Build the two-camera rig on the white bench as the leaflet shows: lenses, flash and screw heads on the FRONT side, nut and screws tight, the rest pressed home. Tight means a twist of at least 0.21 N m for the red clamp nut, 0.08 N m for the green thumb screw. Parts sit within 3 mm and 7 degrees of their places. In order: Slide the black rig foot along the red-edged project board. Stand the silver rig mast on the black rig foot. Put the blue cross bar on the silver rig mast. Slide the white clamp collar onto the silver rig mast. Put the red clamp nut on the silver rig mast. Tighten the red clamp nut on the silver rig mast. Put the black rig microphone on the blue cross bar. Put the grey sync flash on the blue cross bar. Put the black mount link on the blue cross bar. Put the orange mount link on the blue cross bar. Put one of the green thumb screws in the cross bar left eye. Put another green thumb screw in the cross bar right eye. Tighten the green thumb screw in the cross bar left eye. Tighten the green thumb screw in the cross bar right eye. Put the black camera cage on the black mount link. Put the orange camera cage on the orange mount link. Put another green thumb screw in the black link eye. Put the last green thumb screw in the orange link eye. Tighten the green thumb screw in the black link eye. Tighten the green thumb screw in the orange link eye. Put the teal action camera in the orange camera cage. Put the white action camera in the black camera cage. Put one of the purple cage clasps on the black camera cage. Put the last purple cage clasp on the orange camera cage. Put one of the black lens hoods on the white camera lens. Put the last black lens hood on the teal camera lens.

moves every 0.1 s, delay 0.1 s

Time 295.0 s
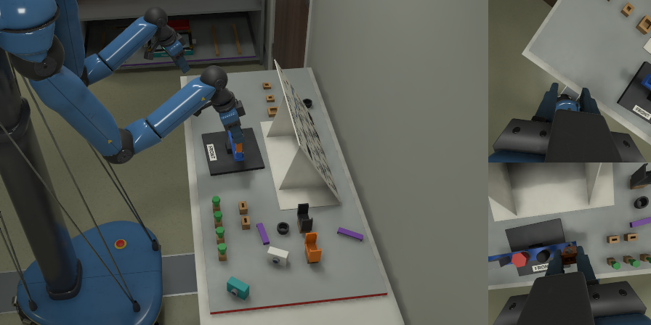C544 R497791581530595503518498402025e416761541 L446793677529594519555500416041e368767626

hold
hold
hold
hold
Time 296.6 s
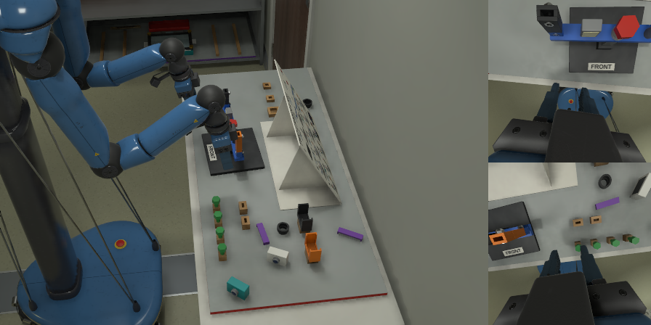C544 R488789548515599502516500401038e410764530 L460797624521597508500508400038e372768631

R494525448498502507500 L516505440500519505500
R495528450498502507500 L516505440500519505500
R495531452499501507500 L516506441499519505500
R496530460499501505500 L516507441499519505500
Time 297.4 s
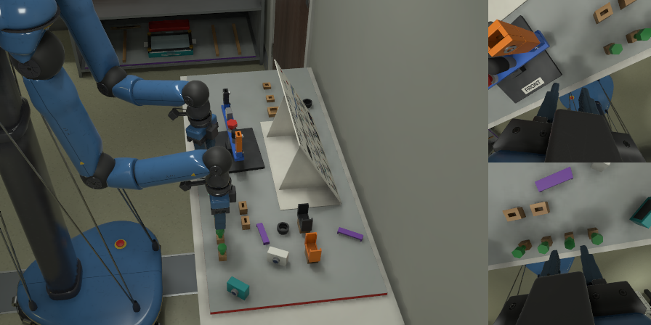C544 R483810515500600500513500401038e406766522 L473802571508600501445505417038e400762615

R501501501500500500500 L515512443499521505500
L513515451499518505500
R501500501 L510517465500513504500
L506514480499508502500
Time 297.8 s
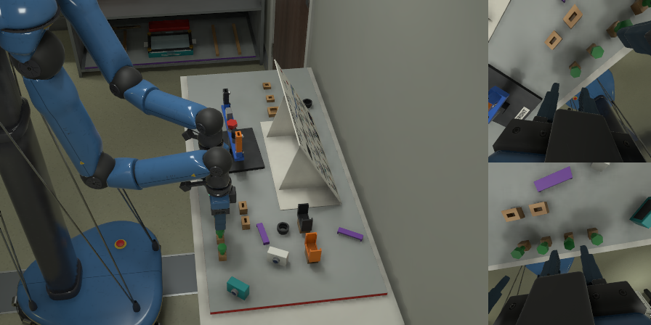C544 R483810514500600500513500401038e406766522 L478808548500600500424501435038e414752600

L503507493499504500500
hold
hold
hold
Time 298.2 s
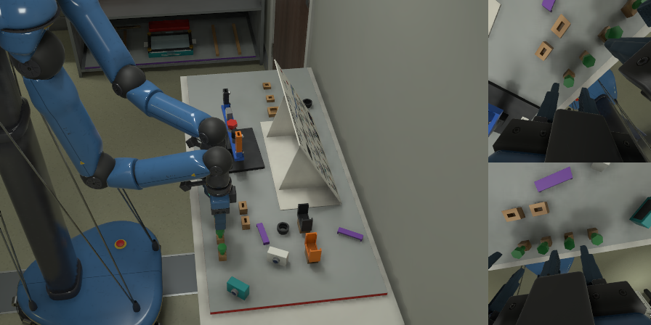C544 R483810515500600499513500401038e406766522 L479810544500600500421500439038e417749596

hold
hold
L501501500
L501500500
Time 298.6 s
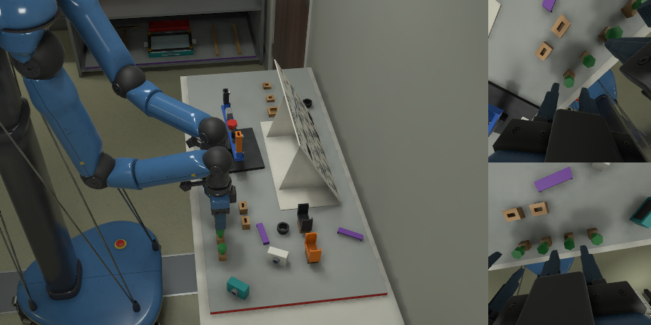C544 R483810515500600500513500401038e406766522 L479810544500600500421500439038e417749596

hold
hold
hold
R501515501 L501515502
R501529501 L502529503
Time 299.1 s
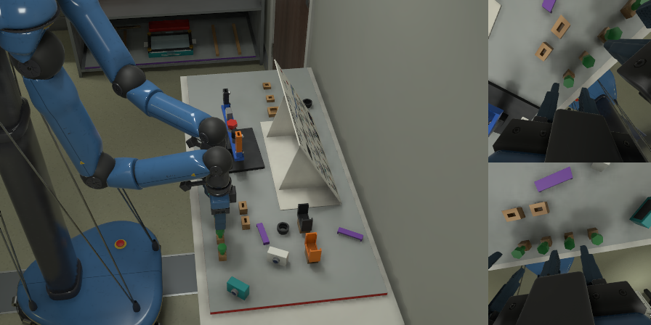C544 R483810515500600500513500401038e406766522 L479810544500600500421500439038e417749596

R500530501 L501530503
R500524501 L501523502
R501514501 L500513501
hold
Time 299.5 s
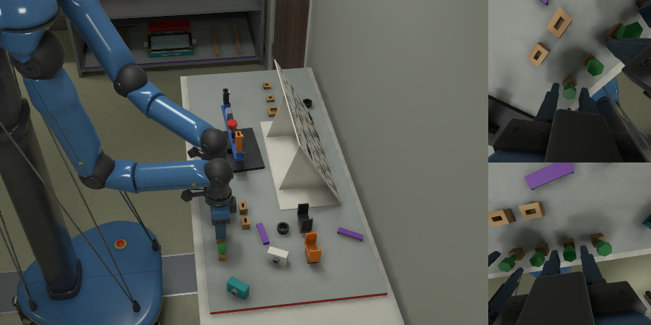C544 R483822515499600500513500401038e404766522 L480822545500600500421500439038e419747595

hold
R500500501500499500471 L501501502500500500472
L501501502
R501501501
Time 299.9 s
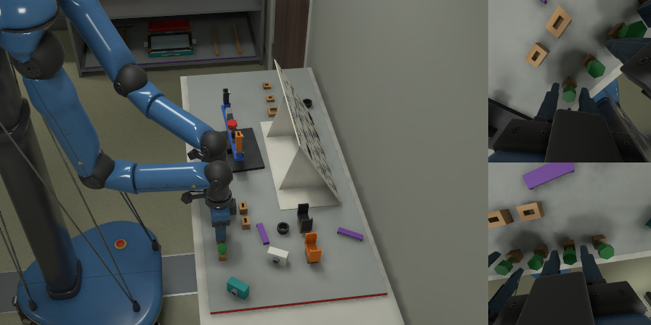C544 R483823515500600500513500401038e404766522 L479823545500600500421500439038e419747595

hold
hold
hold
hold
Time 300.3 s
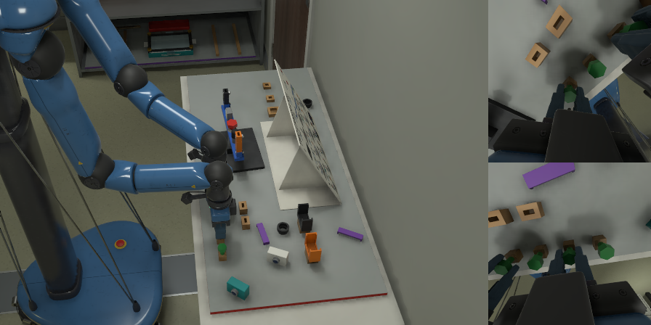C544 R483823515500600500514500401021e404766522 L480823545500600500421500439021e419747595

hold
hold
hold
L500500501
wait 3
L500490501
R501499501 L500480501499499499500
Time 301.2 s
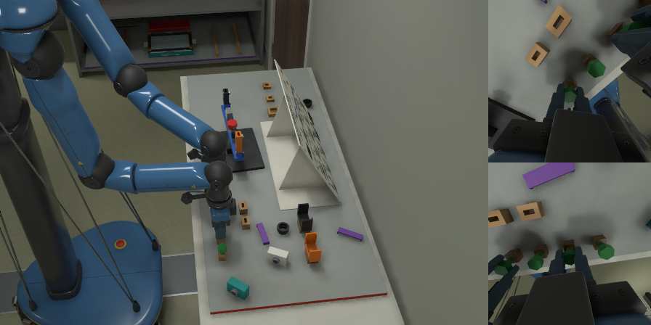C544 R483823515500600500514500401020e404766522 L479822545500600500421500439021e419747595

R501490501 L497477502497496495500
R500482502 L493478505494492489500
R500480502497495499500 L489484511491488483500
R501483503494490499500 L485491517489485479500
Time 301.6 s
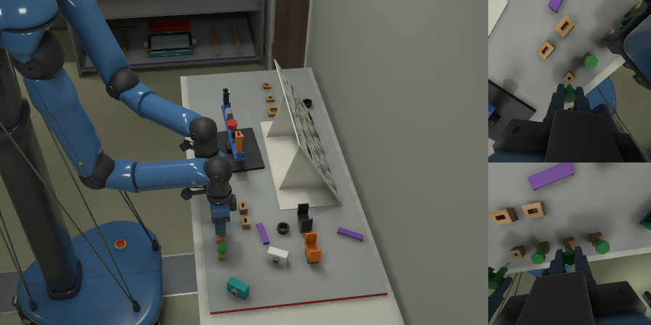C544 R483817515500600499515499401020e404766522 L477812546512599494427505432020e411754600

R501486507490484500500 L485495524487483477500
R502488511486477500500 L488498532486481474500
R502491513483472500500 L492501539485480473500
R502494514482470501500 L495501546485480472500
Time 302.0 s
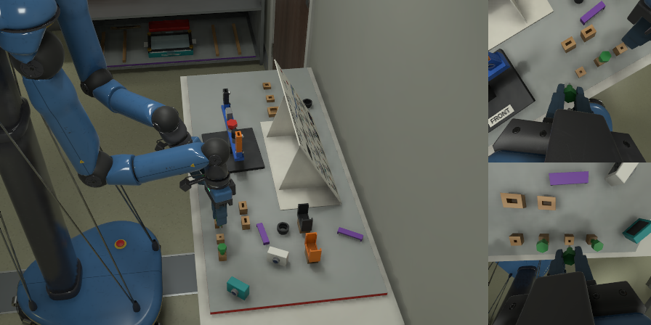C544 R484811518504598482543482411020e404766524 L471810557550585484451513414020e387766619

R502496514482471502500 L498501550486481473500
R501497513483473503500 L499501551486482474500
R501498512484475503500 L499501551487483476500
R502498511485477503500 L499500551489485478500
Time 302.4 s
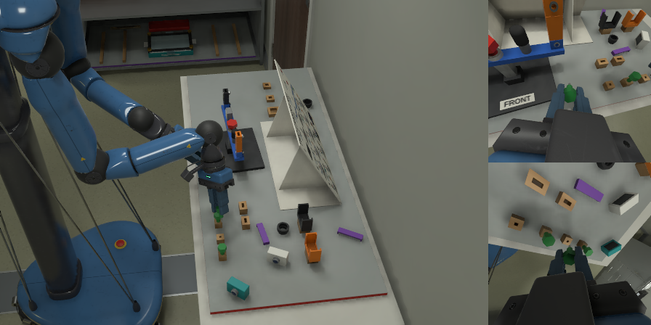C544 R484809523513591460576465445020e401767527 L470810579582556488482506402020e365767638

R502498511486479503500 L500500550490487480500
R501498511486479504500 L500500552490487481500
R500499511485478505500 L498498556490486481500
R501499511483476505500 L497496559490486481500
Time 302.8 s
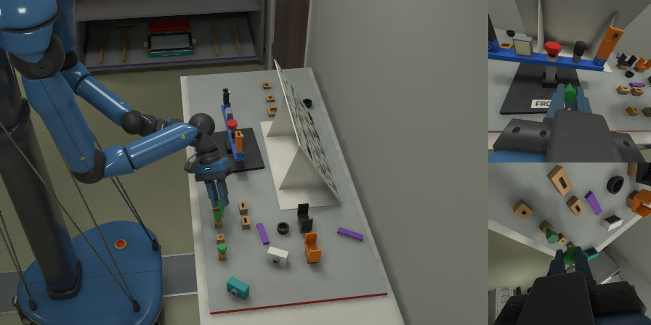C544 R484808528524581447590461482020e398767528 L470809601596528501503493400020e354764645

R501498512481475505500 L496494564490487481500
R500498514480474506500 L496493565491488483500
R500498514479473507500 L499494557494491488500
R500498514478474507500 L504496545497495494500
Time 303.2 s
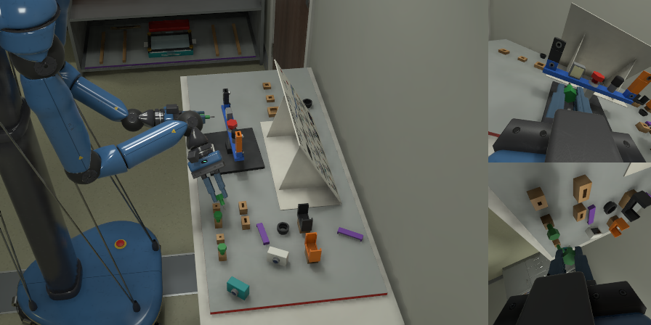C544 R484806533541567438591471529020e394767528 L468805627599504516516476404020e345762641

R500498515478475507500 L511499528
R500499516477475507500 L514501513
R500499516476475507500 L509502505
R499499516476476507500
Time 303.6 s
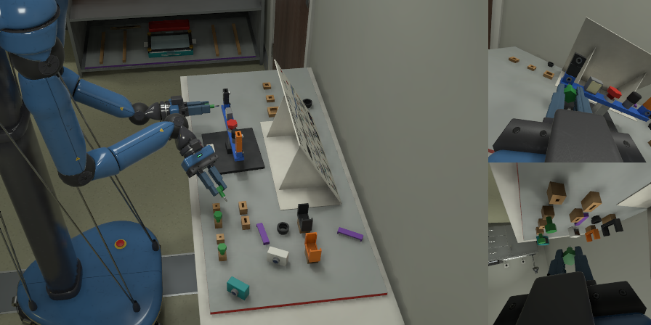C544 R483805539559550437574498567020e390768526 L472804637598500519518475405020e346763633

R498498517475477506500 L501501503
R498498517474477506500
R498499518474477506500
R498499519474478505500
